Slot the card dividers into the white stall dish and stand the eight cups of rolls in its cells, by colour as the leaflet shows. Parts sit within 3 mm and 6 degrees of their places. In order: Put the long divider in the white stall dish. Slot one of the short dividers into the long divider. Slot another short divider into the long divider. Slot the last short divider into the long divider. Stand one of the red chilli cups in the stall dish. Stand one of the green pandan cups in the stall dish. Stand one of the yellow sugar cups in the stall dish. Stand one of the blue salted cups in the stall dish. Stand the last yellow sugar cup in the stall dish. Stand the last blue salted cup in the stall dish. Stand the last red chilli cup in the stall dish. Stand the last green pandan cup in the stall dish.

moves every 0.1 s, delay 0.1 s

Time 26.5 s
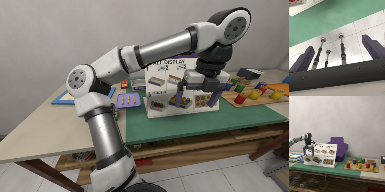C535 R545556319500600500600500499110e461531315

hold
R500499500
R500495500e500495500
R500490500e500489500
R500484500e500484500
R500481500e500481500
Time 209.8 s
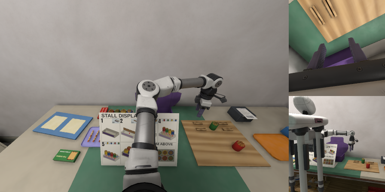C535 R594611364500600500467499406052e512555334

R558501499501513500500
R558502497501512500500
R555504489501508499500
R550507479501505499500
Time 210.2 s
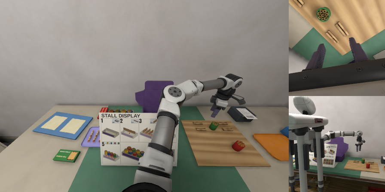C535 R618612362499600500451500413055e538559327

R542511467
R534514458500501500500
R527516453
R523516452
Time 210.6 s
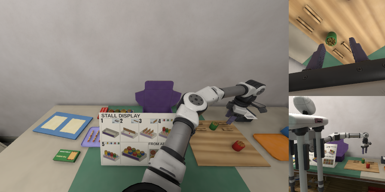C535 R634617348500600500448500415055e549562322

R521515453
R518514458
R514511468
R509507479
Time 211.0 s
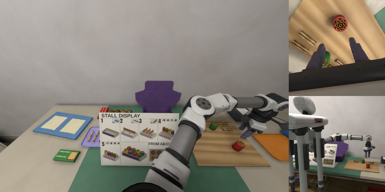C535 R642623329500600500448500415055e554564319

R504503490
hold
hold
hold
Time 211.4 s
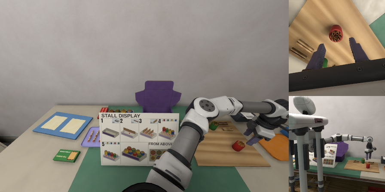C535 R644624325500600500448500415055e555564318

R501505500
R501512501500500499500
R501522501
R501528502
R501529501
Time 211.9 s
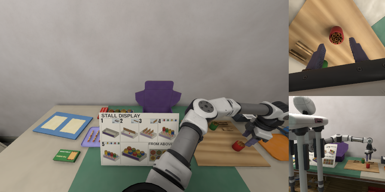C535 R644630326500600500448500415055e555568318

R500526501
R500519500
R500513499
R500507500
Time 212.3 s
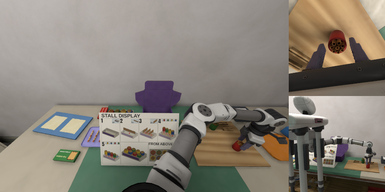C535 R644640326500600500448500414055e555572319

R500503500
hold
R500500500500500500481
hold
hold
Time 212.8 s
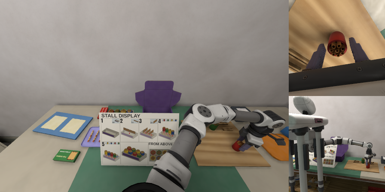C535 R644641326501600500448500414055e555572319

hold
hold
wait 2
R500500500500500500496
hold
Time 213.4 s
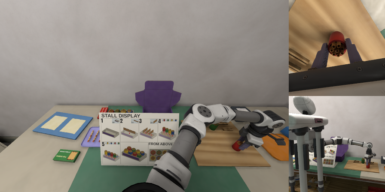C535 R644641326500600500448500414039e555573319

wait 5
R500492500
R500482500
R500468500
R500457501500500501500
R499448504
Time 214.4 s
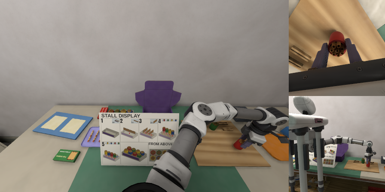C535 R644632326501600500448500415039e555567318

R497445508500501501500
R492449519500506500500
R487457531500512500500
R482471543500520500500
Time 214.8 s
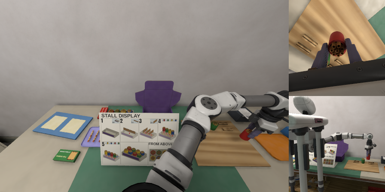C535 R642611331500600500443500418039e553558317

R478484550500527500500
R474494552500530500500
R470498550500531500500
R463500543500531500500
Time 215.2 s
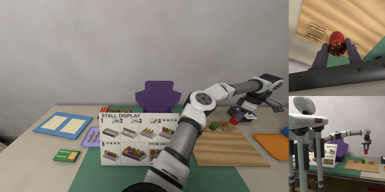C535 R633604351500600500417500445039e548558321

R455500534500532500500
R448500522500532500500
R443499512500531500500
R442499505500531500500
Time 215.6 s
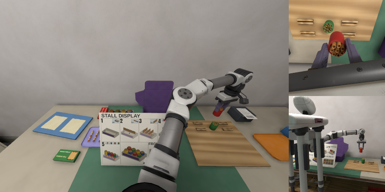C535 R614604364500600501401500487039e527556331

R441499501499531500500
R441500500499532501500
R441499500499532501500
R442499500499531501500
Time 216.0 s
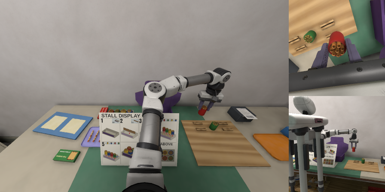C535 R589604365500600501405500531039e502555335

R442499500499531500500e444506498
R442500500499531500500
R441500501499531500500
R441500500499531501500
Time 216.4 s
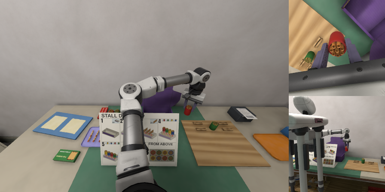C535 R565604366500600501428500569039e479557333

R442500500500532501500
R442500501500532500500
R442500501499531500500
R441500501499531501500
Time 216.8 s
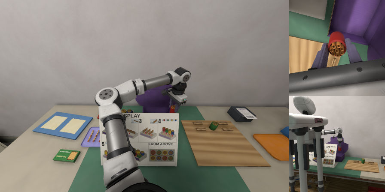C535 R541604366500600501466499594039e458560327

R442499501500531501500
R442500501500531500500e460499471
R441500500500532500500e463497469
R441500500500532501500
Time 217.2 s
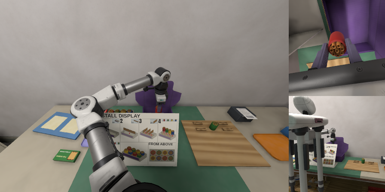C535 R516605367500600501509499600039e441561315

R442500501500532501500e470500469
R442500502499531501500e473495468
R442500502499530500500e476499470
R443503506500525500500
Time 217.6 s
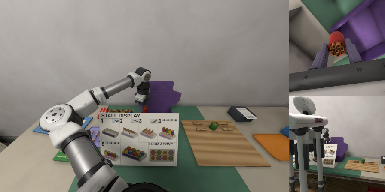C535 R492604368500600500552500585039e429561303

R444508512500519500500
R448514520500511501500
R454518526
R461521530
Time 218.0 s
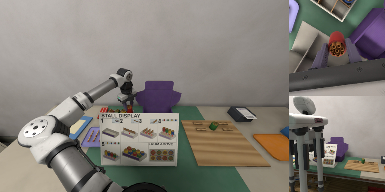C535 R470608374500600500570500571039e424566298

R468521530
R477517524
R486511517
R493506509
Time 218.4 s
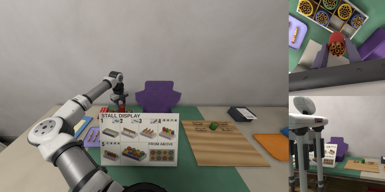C535 R457616384500600500570500571039e426570301

hold
hold
hold
Re501495501
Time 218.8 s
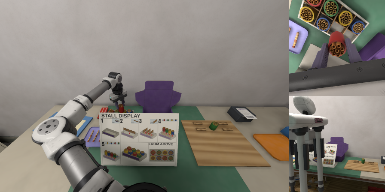C535 R456617386500600501570500571039e427570302

Re502481499
Re503471497
Re505467497
R500500499e506468496
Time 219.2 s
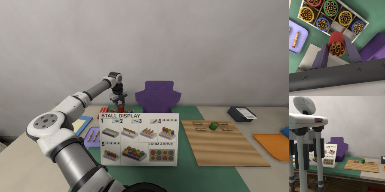C535 R456617386499600501570500571039e428560301

Re509468498
Re508475499
hold
R500500500
